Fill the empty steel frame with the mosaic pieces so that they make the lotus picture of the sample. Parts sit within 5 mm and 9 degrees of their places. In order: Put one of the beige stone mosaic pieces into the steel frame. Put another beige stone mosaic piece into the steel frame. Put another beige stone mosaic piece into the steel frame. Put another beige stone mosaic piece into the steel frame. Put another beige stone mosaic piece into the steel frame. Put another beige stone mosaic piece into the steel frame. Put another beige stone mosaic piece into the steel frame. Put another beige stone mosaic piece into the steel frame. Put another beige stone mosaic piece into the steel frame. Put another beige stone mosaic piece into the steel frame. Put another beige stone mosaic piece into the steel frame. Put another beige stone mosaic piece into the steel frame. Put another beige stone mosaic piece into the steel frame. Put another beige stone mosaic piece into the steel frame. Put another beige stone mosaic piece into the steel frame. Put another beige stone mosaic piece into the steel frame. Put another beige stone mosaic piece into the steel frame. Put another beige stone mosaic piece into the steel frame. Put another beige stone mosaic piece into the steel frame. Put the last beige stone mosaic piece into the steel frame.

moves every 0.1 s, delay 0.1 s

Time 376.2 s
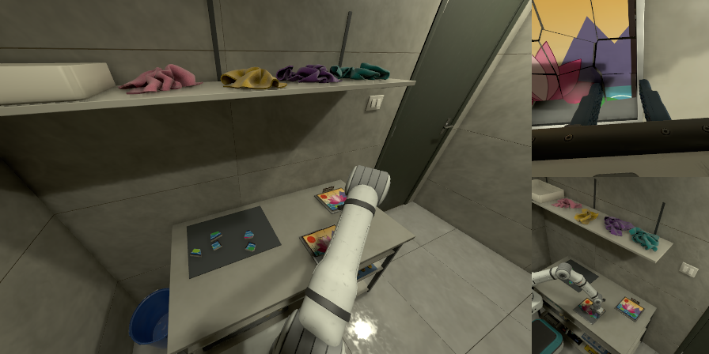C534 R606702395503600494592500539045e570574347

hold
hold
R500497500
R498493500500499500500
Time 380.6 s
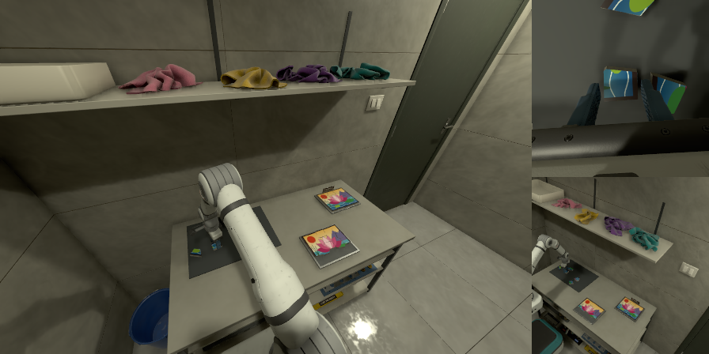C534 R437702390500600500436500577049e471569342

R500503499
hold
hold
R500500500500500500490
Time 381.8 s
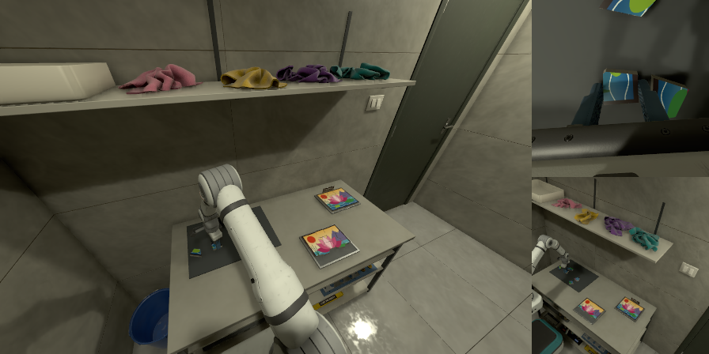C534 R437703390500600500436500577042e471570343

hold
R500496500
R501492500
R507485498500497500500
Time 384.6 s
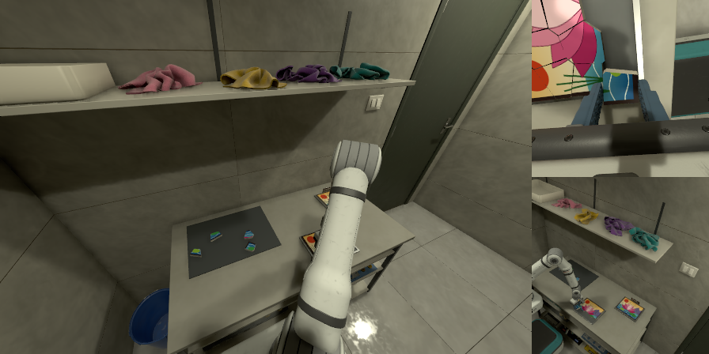C534 R567698368500600499535500406042e552551339

R502500500500499500500
hold
hold
hold
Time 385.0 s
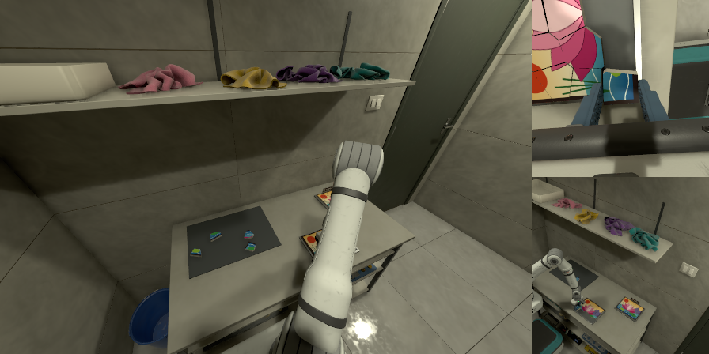C534 R568698368500600500537500407042e554552339

R499501500
hold
R500503501
R500505501
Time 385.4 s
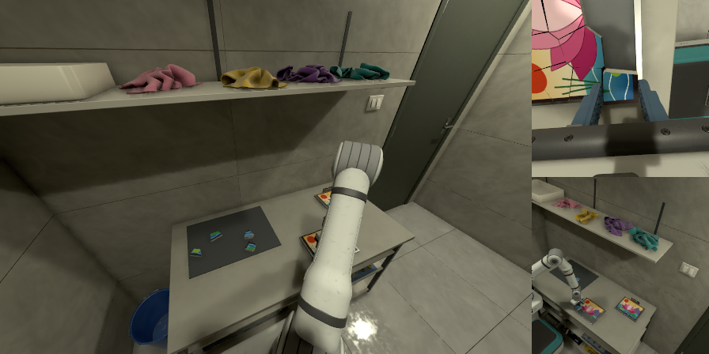C534 R568699368500600500537500407042e553552339

R500505500
R500504500
R501503500
R501503501
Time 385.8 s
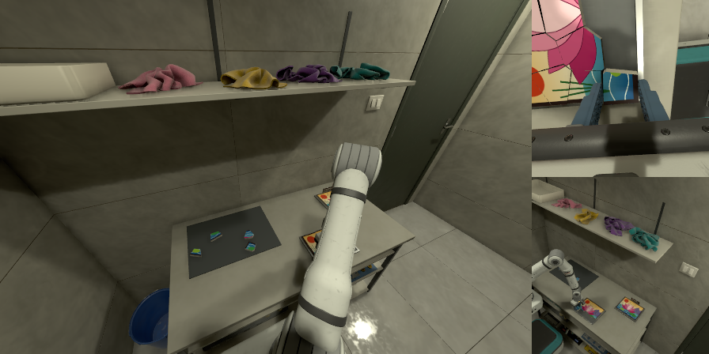C534 R568701368500600500537500407042e554554340

hold
R500501500500500500510
R500501500500500500507
hold
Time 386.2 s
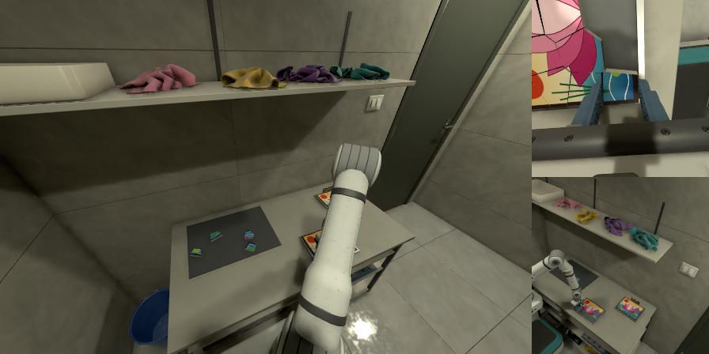C534 R568702369500600500537500407042e554554341

hold
hold
hold
R499497499
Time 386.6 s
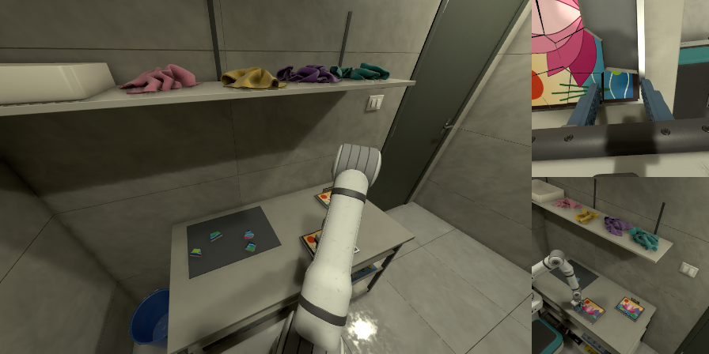C534 R568702369500600500537500407049e555555341

R497493500
R488488500500503500500
R476484501500507500500
R459486502500512500500
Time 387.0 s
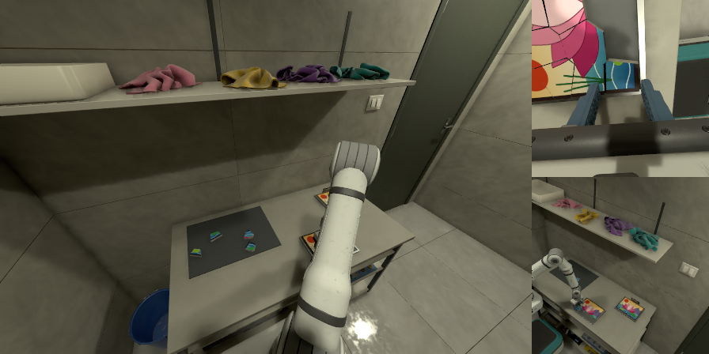C534 R564698369500600499534499406049e552552340

R446491504500515500513
R438496504500517500500
R437499503500518500500
R437500503500518501500
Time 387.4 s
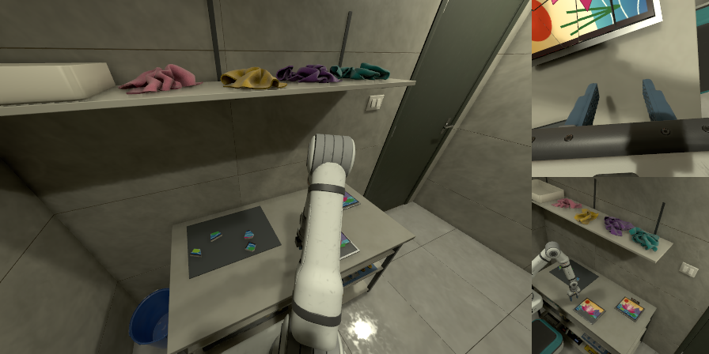C534 R542695370501600500512500401057e537548340

R436500503500518501500
R436500504501518501500
R436500504501518500500
R436500504500518501500
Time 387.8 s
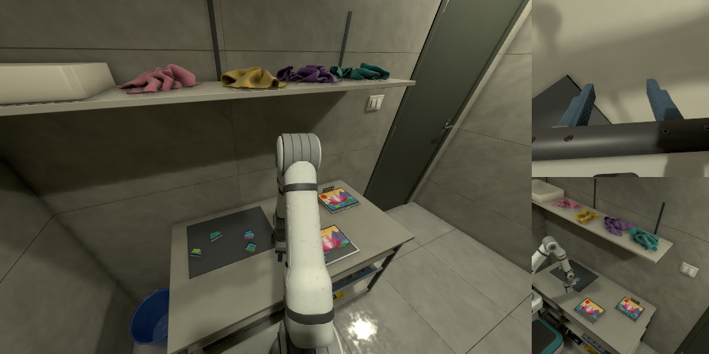C534 R515695372500600500486500401062e519547341

R436500503500518501500
R436500503500518501500
R436500504500518501500
R436500504500519501500
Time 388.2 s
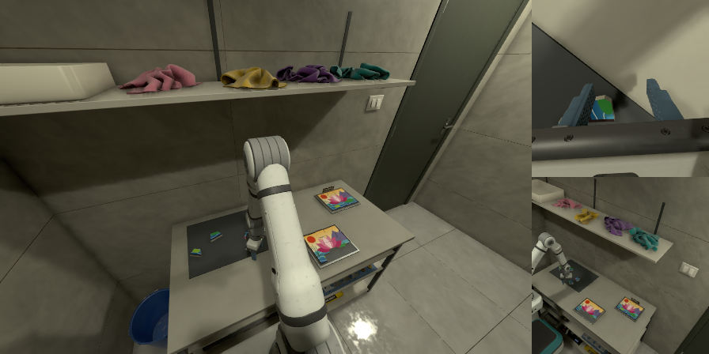C534 R488695373501600500461500408062e501549340

R436500504500518501500
R436500504500518501500
R436499504500518501500
R437499503500518500500
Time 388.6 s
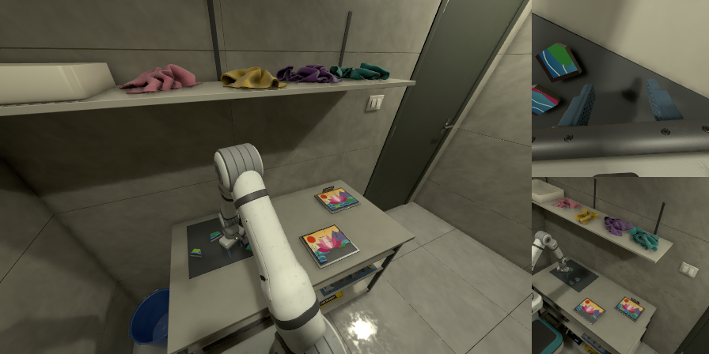C534 R460695375500600500437500422062e485553337

R437499503500518500500
R437500504500518501500
R437500504500518501500
R441500503500517501500
